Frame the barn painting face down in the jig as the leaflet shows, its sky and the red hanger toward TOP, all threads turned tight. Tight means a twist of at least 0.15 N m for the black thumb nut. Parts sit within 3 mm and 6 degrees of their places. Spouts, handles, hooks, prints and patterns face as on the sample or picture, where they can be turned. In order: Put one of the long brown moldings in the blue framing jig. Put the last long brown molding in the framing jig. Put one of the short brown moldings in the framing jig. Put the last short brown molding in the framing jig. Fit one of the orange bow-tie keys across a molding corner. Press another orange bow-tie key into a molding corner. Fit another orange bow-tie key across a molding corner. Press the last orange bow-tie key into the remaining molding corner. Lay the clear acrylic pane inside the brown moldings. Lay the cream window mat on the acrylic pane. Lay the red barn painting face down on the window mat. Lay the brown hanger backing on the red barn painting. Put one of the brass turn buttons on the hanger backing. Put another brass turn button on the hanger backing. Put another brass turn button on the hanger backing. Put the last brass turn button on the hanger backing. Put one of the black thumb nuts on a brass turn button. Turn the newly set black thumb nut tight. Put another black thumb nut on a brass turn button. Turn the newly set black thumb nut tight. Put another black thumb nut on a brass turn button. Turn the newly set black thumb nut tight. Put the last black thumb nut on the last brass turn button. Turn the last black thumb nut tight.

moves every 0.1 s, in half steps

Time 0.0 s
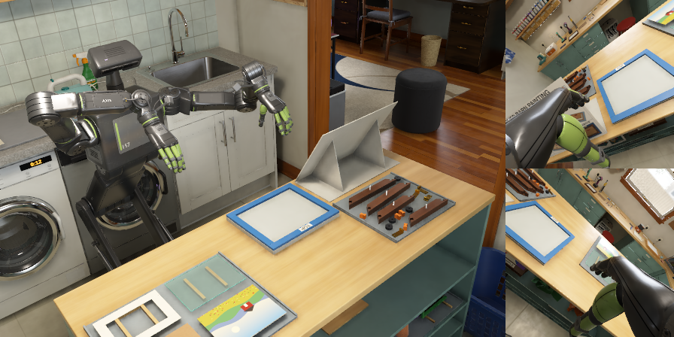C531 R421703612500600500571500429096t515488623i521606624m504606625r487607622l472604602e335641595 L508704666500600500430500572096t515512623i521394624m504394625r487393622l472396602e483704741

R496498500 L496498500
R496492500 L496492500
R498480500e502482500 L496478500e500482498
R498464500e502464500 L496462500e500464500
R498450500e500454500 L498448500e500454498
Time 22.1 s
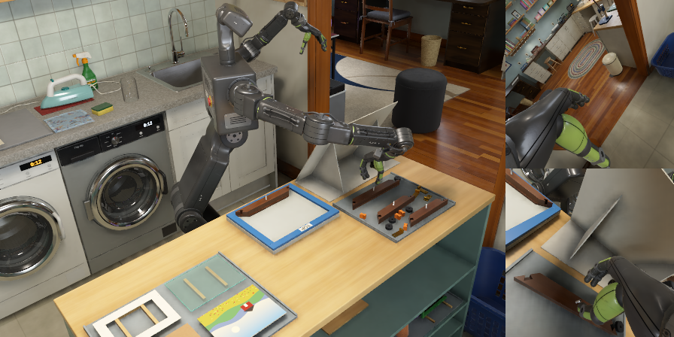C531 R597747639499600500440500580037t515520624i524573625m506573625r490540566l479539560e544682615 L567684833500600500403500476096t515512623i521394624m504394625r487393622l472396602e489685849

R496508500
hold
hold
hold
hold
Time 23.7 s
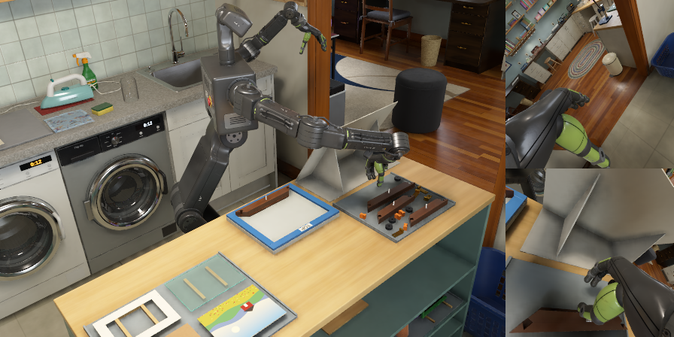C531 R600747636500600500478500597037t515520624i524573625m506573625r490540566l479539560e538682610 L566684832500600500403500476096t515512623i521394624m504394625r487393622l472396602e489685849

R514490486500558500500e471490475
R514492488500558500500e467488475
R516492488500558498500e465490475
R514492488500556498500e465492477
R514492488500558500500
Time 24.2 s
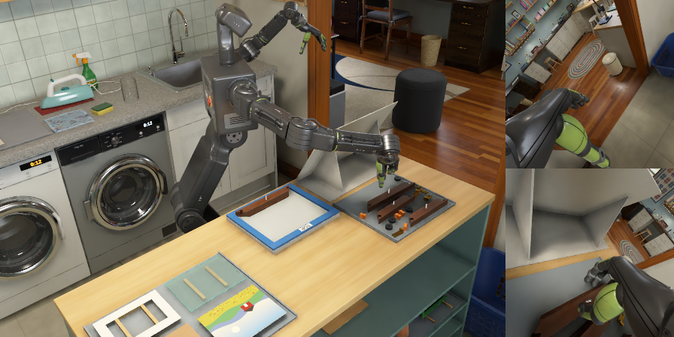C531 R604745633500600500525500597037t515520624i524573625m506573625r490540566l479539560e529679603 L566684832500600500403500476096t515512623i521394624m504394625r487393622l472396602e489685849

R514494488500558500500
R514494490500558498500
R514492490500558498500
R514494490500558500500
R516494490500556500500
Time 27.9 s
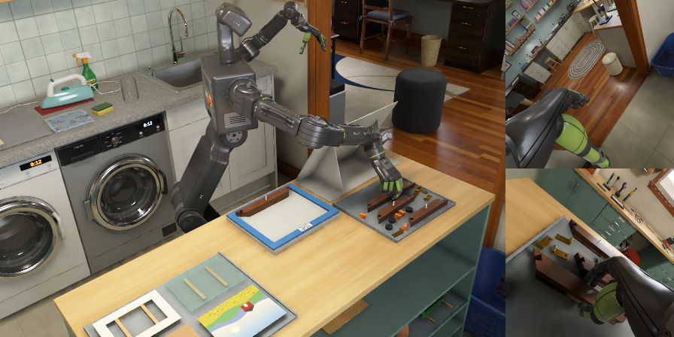C531 R612758632500600500558500419033t515522624i524571625m506571625r490540566l479539560e539682610 L566684832500600500403500476096t515512623i521394624m504394625r487393622l472396602e489685849

Rt500504500i500496500m500496500
Rt500503500i500496500m500496500
Rt500503500i500496500m500496500
Rt500499500i500499500m500498500
Rt500505499i499499499m500498499r500500499l500500499
Rt501513497i499496499m500496498r500500497l500500497
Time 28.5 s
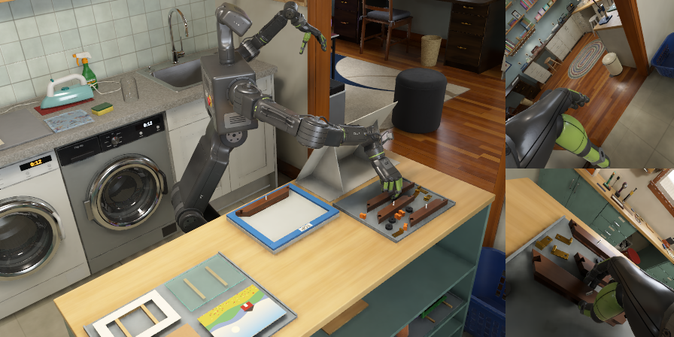C531 R612758632500600500558500419028t515524624i524567625m506567625r490540566l479539560e539682610 L566684832500600500403500476096t515512623i521394624m504394625r487393622l472396602e489685849

Rt502518495i499493498m500494497
Rt501516496m500493498r500500497l501500497
R498484500i499492498m500492497r500500497
R498462500r500500497l501500498
R496434496r500500497l500500498
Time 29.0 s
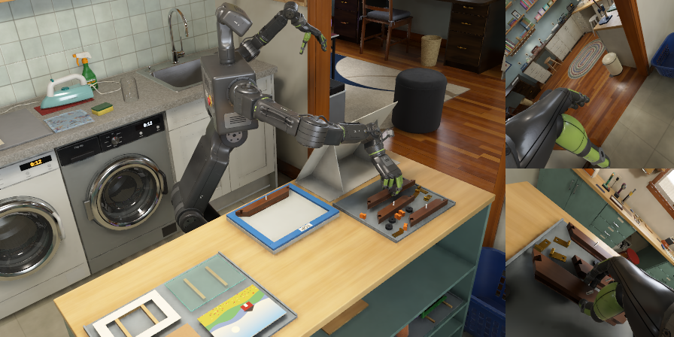C531 R612753632500600500558500419025t515527624i523567625m507567625r490540561l479539555e538681609 L567684832500600500403500476096t515512623i521394624m504394625r487393622l472396602e489685849

R492408490r500500497l500500498
R477408467
R458434433r500501498l500501498
R442462410
R431476404502498500500
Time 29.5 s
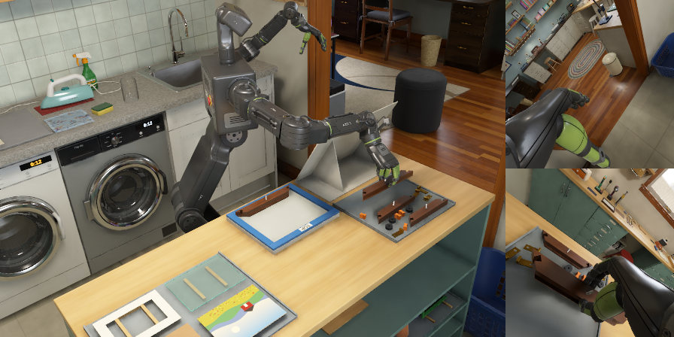C531 R605737619500600500558500419025t515527624i523567625m507567625r491541558l479540552e524676599 L566684833500600500403500476096t515512623i521394624m504394625r487393622l472396602e489685849

R422484412r499501499l500501499
R412486420
R404490433500498500500e387508471 Le502500498
R396494443r500501499l500501499
R391498457
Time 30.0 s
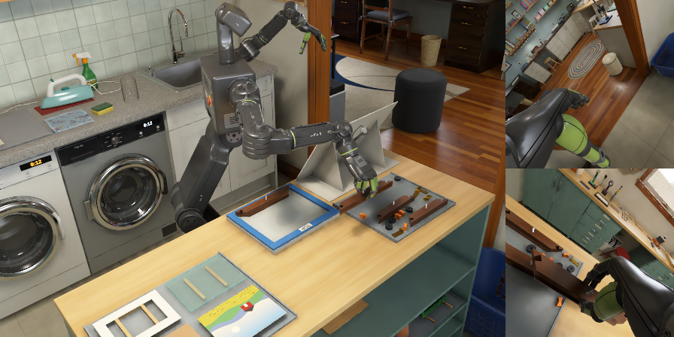C531 R581734598501600501560500420025t515527624i523567625m507567625r490542557l478542551e494677590 L566684832500600500403500476096t515512623i521394624m504394625r487393622l472396602e489685849

R385502465
R383504477500498500500
R380506485e373502523
R380508495500498502500e373500533
R380512503e375498545
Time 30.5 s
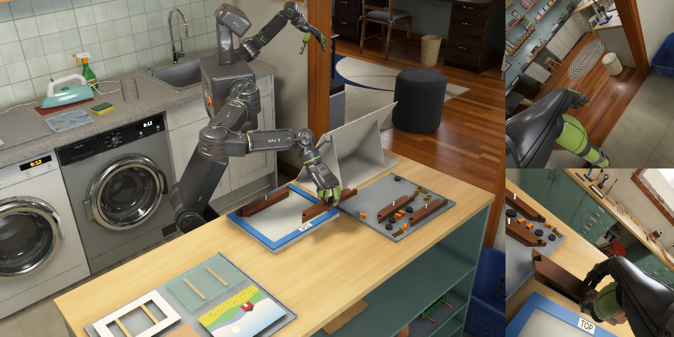C531 R547736592500600500561500421025t515527624i523567625m507567625r490542556l478542551e460678595 L566684832500600500403500476096t515512623i521394624m504394625r487393622l472396602e489685849

R384518507e383490555
R392528509500498500500e398476561
R418536506e431460546
R456540503e482462516
R486532500e506478498
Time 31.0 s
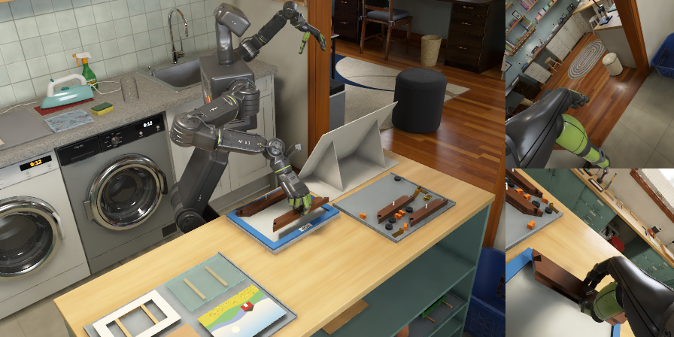C531 R526745594500600500562500422025t515527624i523567625m507567625r490542556l478542551e439671606 L566684833500600500403500476096t515512623i521394624m504394625r487393622l472396602e489685849

R500518500e510492494
Re502502498
R500498500
hold
hold
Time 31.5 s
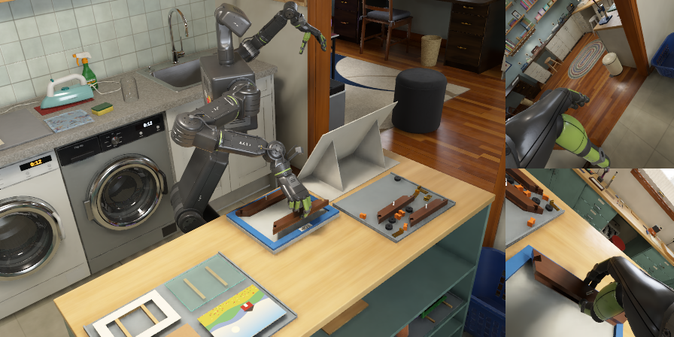C531 R526746594500600500562500421025t515527624i523567625m507567625r490542556l478542551e439671606 L566684832500600500403500476096t515512623i521394624m504394625r487393622l472396602e489685849

hold
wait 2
R502498500
hold
R502498500
hold
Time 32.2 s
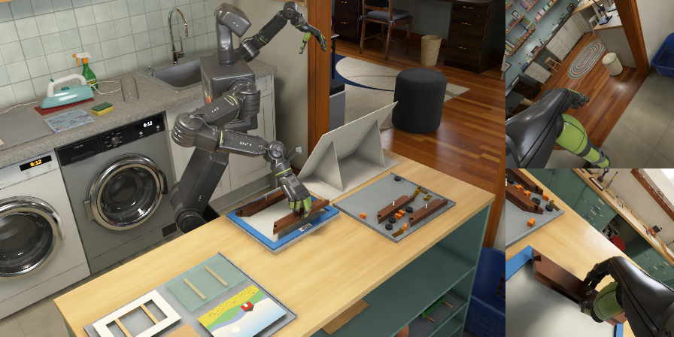C531 R527747594500600500562500421025t515527624i523567625m507567625r490542556l478542551e440671606 L566684832500600500403500476096t515512623i521394624m504394625r487393622l472396602e489685849

R500498500
R498500500
R498512500502500494500e500496502
R498524500502500490500e500490500
R496524500502500492500e502496500
R498518500502498496500e502496498
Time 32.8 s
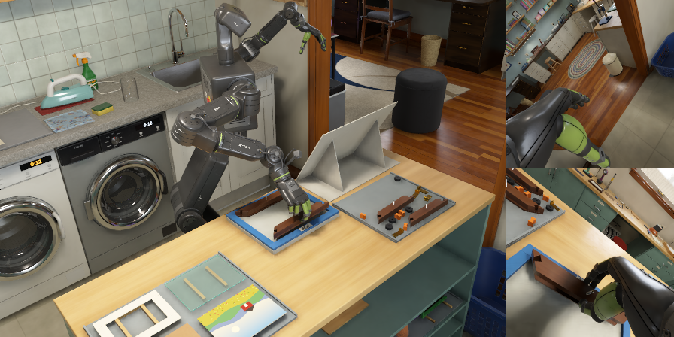C531 R527751594505600501562498421025t515527624i523567625m507567625r490542556l478542551e440670606 L566684832500600500403500476096t515512623i521394624m504394625r487393622l472396602e489685849

R498512498e510492496
R498508498500500502500e512486492
R500506498496502504500e518488488
R502506498494500506500e524492485
R504508498e522494487
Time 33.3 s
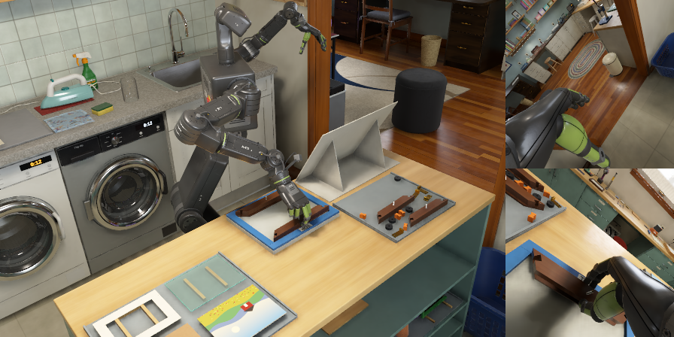C531 R527754593503600500562498422025t515527624i523567625m507567625r490542556l478542551e444667603 L566684832500600500403500476096t515512623i521394624m504394625r487393622l472396602e489685849

R504506496e518496492
Re510494496
R500498498
hold
hold
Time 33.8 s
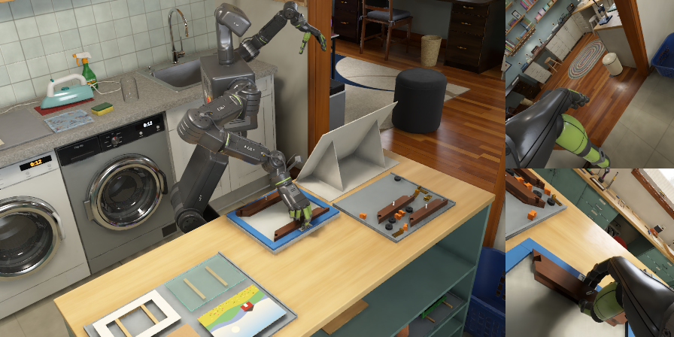C531 R527755593502600500562498422025t515526624i523566625m507566625r490542556l478542551e446666602 L566684833500600500403500476096t515512623i521394624m504394625r487393622l472396602e489685849

Rt500508498i500497499m499497499
Rt500501500i500500501m500499500
Rt500498500i500502500m500502500
Rt500496500i500504500m500504500
R500500500m500504500
Ri500503500
Rt500499500m500502500r500499502l500499501
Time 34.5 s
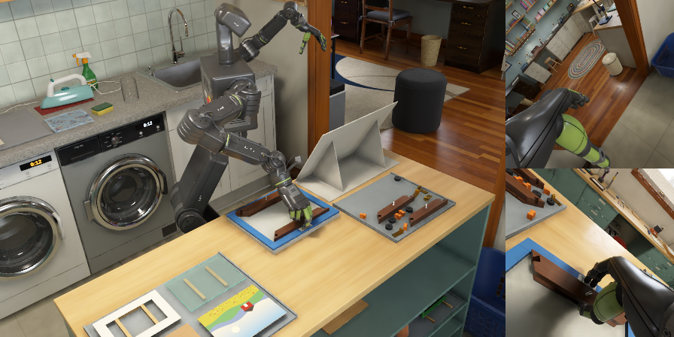C531 R527755592503600500562498422034t515522624i524571625m506571625r490542556l478542551e446666602 L566684832500600500403500476096t515512623i521394624m504394625r487393622l472396602e489685849

Rt500499500i500502500m500502500r500497503l501498505
R500488502r500499506l500499503
R500472500r500500504l501498505e508464502
R500454500r500499503l500499504e508442506
R500438502r500500502
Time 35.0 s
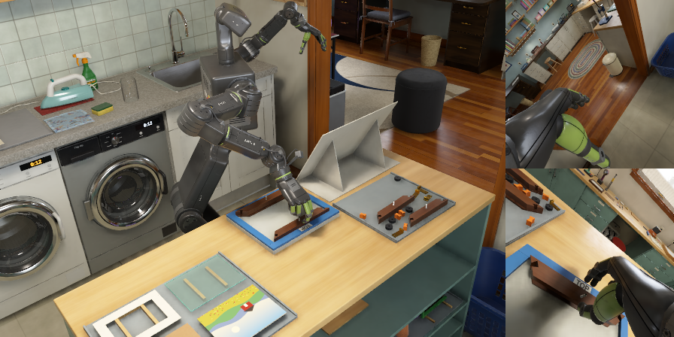C531 R527750593502600500562498422037t515521624i524573625m506573625r490540562l479539557e447660602 L566684832500600500403500476096t515512623i521394624m504394625r487393622l472396602e489685849

R500436502r500500502l500500502
R500448500r500500502
R500468500r500500502l501500501
Rr500500502
hold
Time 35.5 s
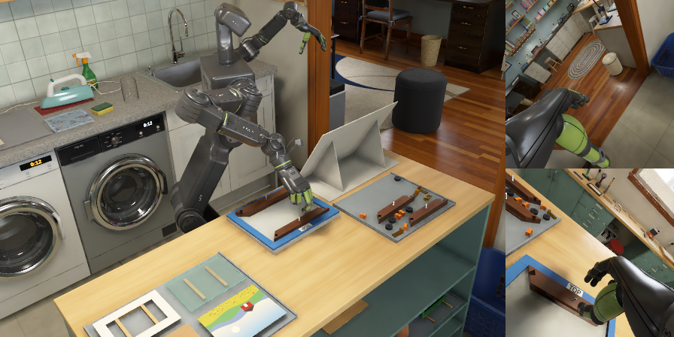C531 R527739593502600500563498422037t515521624i524573625m506573625r490540565l479539559e446651606 L566684832500600500403500476096t515512623i521394624m504394625r487393622l472396602e489685849

hold
hold
R522494499
R550490501t500505500i500498500m500498500r500500499
R582488500t500500501i500501500m500501500r500501500
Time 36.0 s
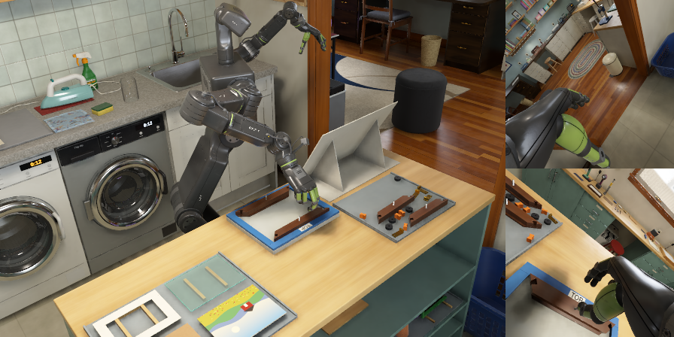C531 R534738593502600500562498422034t515523624i524572625m506572625r490540565l479539559e450651603 L566684833500600500403500476096t515512623i521394624m504394625r487393622l472396602e489685849

R606486501t500506500i500497500m500497500r500501499
R618484503t500499500i500500501m500500501r500500501
R620484507500500502500i500499500
R620486511t500497500i500501500m500501500
R618488517e607554477
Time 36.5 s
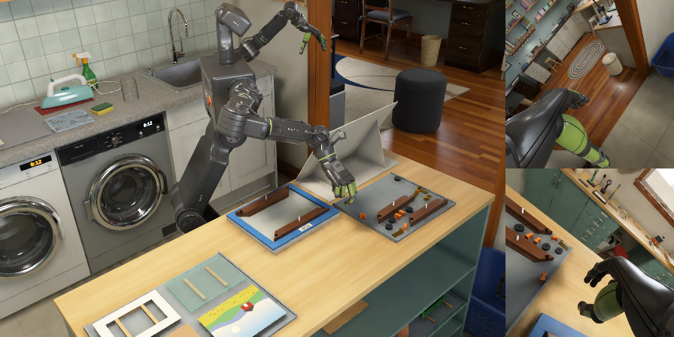C531 R566735594501600500562500422034t515522624i524572625m506572625r490540566l479539559e477659592 L566684832500600500403500476096t515512623i521394624m504394625r487393622l472396602e489685849

R617492525
R615496531498498500500
R611502537
R609506543
R605510551
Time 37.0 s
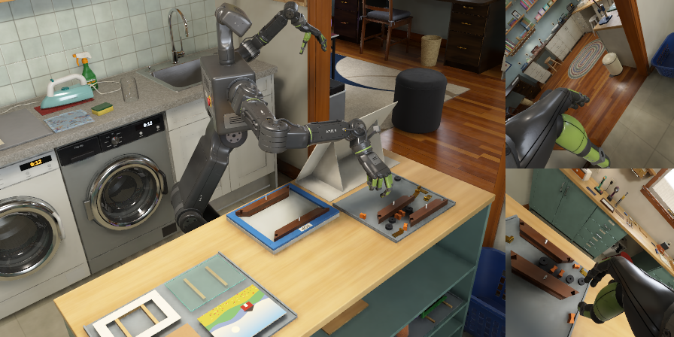C531 R597735604500600500563500422035t515522624i524572625m506572625r490540566l479539559e507674593 L567684832500600500403500476096t515512623i521394624m504394625r487393622l472396602e489685849

R602516557500498500500
R589532556
R573546550
R541548531
R514542512
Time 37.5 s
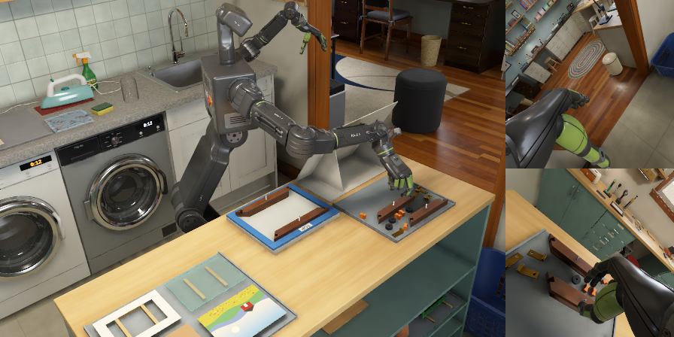C531 R616746615499600500564500423035t515522624i524572625m506572625r490540566l479539559e529687603 L567684833500600500403500476096t515512623i521394624m504394625r487393622l472396602e489685849

R500524500
hold
hold
hold
hold
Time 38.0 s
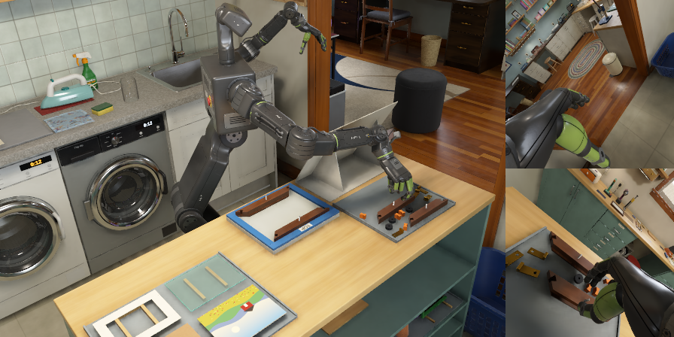C531 R616748615500600500564500423035t515522624i524572625m506572625r490540566l479539559e529688604 L566684832500600500403500476096t515512623i521394624m504394625r487393622l472396602e489685849

hold
R496498502
R494496502
hold
hold
hold
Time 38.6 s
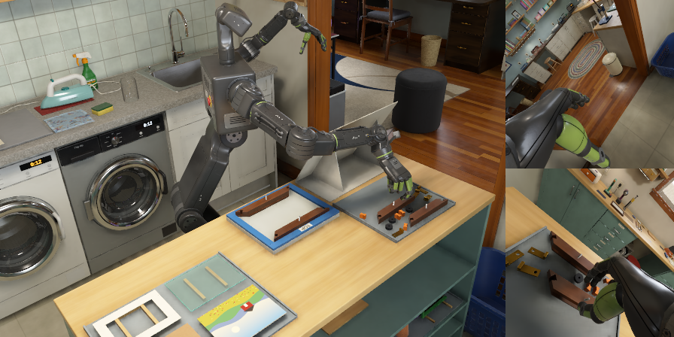C531 R615748615500600500564500423035t515522624i524572625m506572625r490540566l479539559e529688603 L566684832500600500403500476096t515512623i521394624m504394625r487393622l472396602e489685849

R500512500e506500504
R500526500e508502506
R498532500
R498532500
R498528500
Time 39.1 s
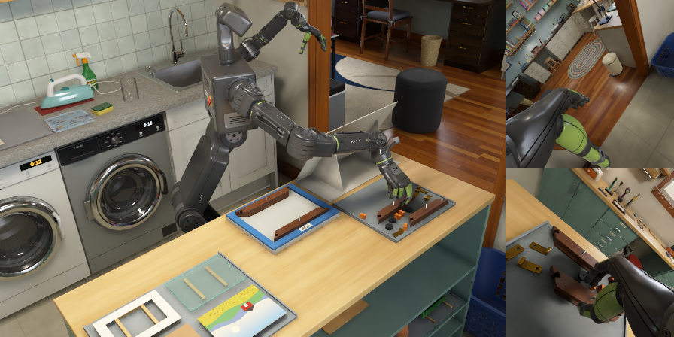C531 R616754615500600500564500423035t515522624i524572625m506572625r490540566l479539559e530689604 L566684832500600500403500476096t515512623i521394624m504394625r487393622l472396602e489685849

R498520500
R498508500
hold
hold
Rt500505500i500495500m500495500
hold
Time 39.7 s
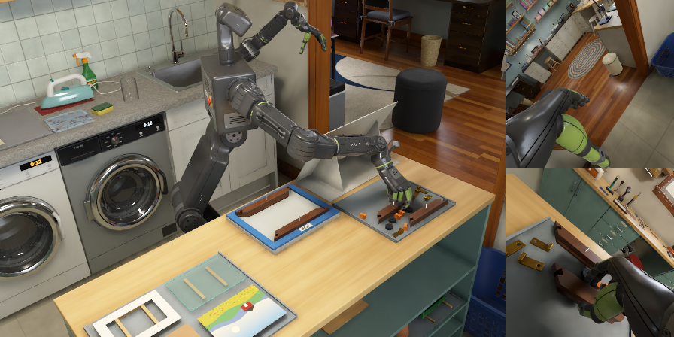C531 R616758615500600500564500423033t515523624i524571625m506571625r490540566l479539559e531690605 L566684832500600500403500476096t515512623i521394624m504394625r487393622l472396602e489685849

Rt500505500i500495500m500495500
Rt499500500m500499500
Rt500506499i500497499m500497499r500500499
Rt501513497i499494499m500494498r500500497l500500498
R498494500t502518495i499492498m499492497
R498474500r500500497l501500497
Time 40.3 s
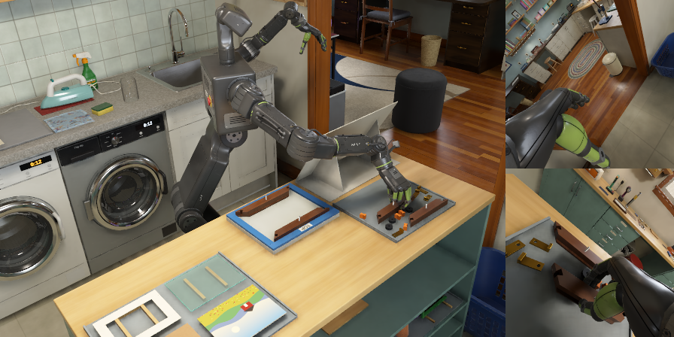C531 R616757615500600500564500423025t515527624i524567626m506567625r490540564l479539557e531690605 L566684832500600500403500476096t515512623i521394624m504394625r487393622l472396602e489685849

R496448500500502500500t501518495i499491497m499491497r500500497
R490418494500504500500t501517495i499490497r500500497l501500498
R478400487500510500500m500491497r500500497l500500498
R451418461500526500500
R422450438500540500500i499491498r500500497l500500498
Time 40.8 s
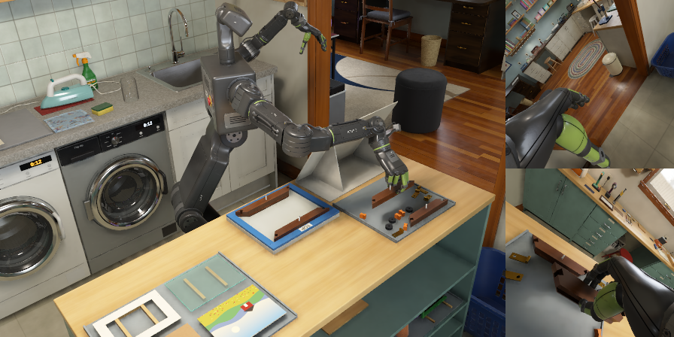C531 R609738609500600500552500415025t515527624i524567625m506567625r491540560l479540554e526684601 L566684833500600500403500476096t515512623i521394624m504394625r487393622l472396602e489685849

R406472428500546500500
R400478431500548500500r499501498l500501498
R396484439500548502500
R391486447500548502500
R387490455500548500500r500501499l500501499
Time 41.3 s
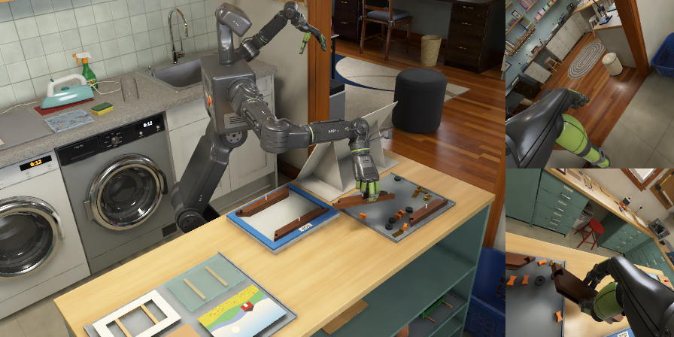C531 R584734594500600500515500401025t515527624i524567625m506567625r490540557l479541552e508675593 L566684832500600500403500476096t515512623i521394624m504394625r487393622l472396602e489685849

R383494461500548500500e428470484
R379496469500546502500
R379498477500544502500r500502499
R378500483500544502500
R376504489500542500500
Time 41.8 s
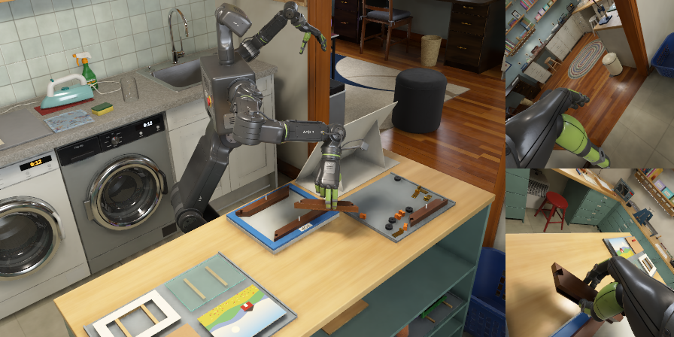C531 R550733585500600500470500405025t515527624i524567625m506567625r490543556l478541551e488665591 L566684832500600500403500476096t515512623i521394624m504394625r487393622l472396602e489685849

R376504495500540500500
R378506501500538502500e422472512
R378508505500538502500e420476516
R378510509500538500500
R378510511500536500500
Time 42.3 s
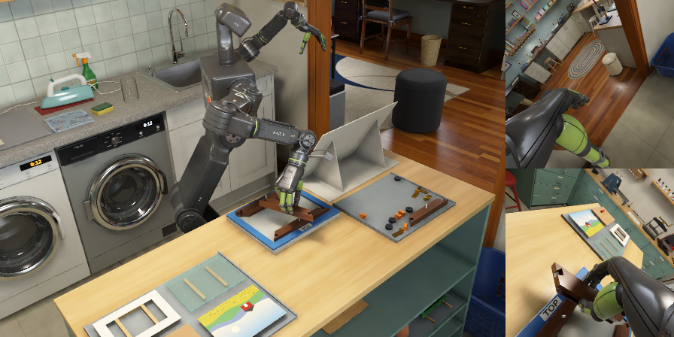C531 R517736586501600499438500421025t515527624i524567625m506567625r490543556l478541551e467657595 L566684832500600500403500476096t515512623i521394624m504394625r487393622l472396602e489685849

R378512515502534502500
R386520517502532502500e429482534
R398528515500528500500e443492532
R434536508500518500500e472502515
R470538503500508502500
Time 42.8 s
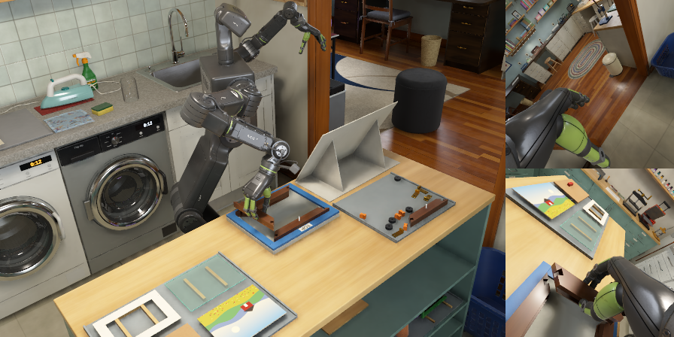C531 R493743589501600500422500437025t515527624i524567625m506567625r490543556l478541551e450653603 L566684832500600500403500476096t515512623i521394624m504394625r487393622l472396602e489685849

R494526500
hold
hold
hold
hold
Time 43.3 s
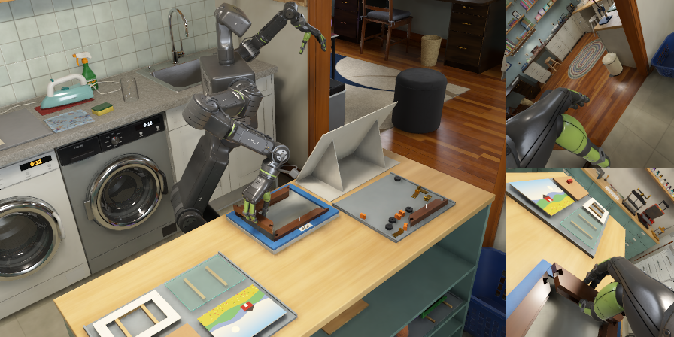C531 R492746589500600500422500438025t515527624i524567625m506567625r490543556l478541551e452654601 L566684832500600500403500476096t515512623i521394624m504394625r487393622l472396602e489685849

hold
hold
hold
R502500500
hold
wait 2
